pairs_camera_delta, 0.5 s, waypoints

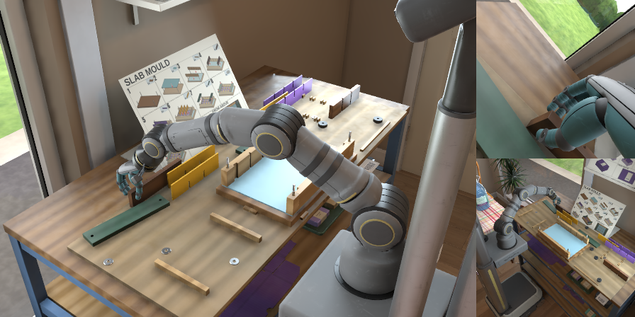R -271 89 1345, 1 83 56, -83 -31 47, 26, tips 12 20 105, 18 58 105, 3 59 105. Base. Camera 879, -1 -83 -56

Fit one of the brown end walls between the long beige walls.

position x=+13 y=-46 z=-8 rotation rx=-0.4 ry=+0.1 rz=+0.6 grip=+1 thumb thumb_x=+0 thumb_y=+0 thumb_z=+0 index index_x=+0 index_y=+1 index_z=+0 middle middle_x=+0 middle_y=+0 middle_z=+0 | base forward=+0 left=+0 turn_left=+0.0
